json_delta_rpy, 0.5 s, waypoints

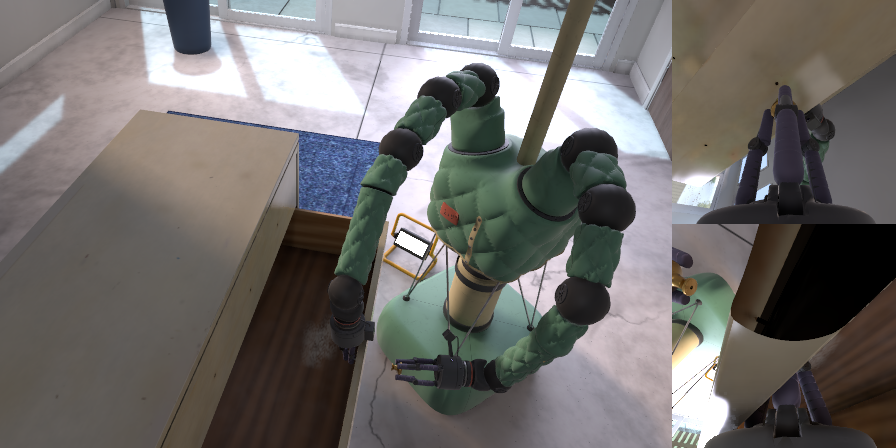R 606 100 544, -7 7 -99, 96 26 -5, 5. L 515 193 538, 81 -59 2, 58 79 19, 30. Camera 1100 680 1692, -43 -59 -68, -83 56 5

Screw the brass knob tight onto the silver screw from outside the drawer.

{"right": {"position": {"x": -1.7, "y": 0.7, "z": 0.1}, "rotation": {"roll": 0.1, "pitch": 0.5, "yaw": 0.0}, "grip": 0.16}, "left": {"position": {"x": -0.1, "y": 0.1, "z": 0.1}, "grip": 0.00}}
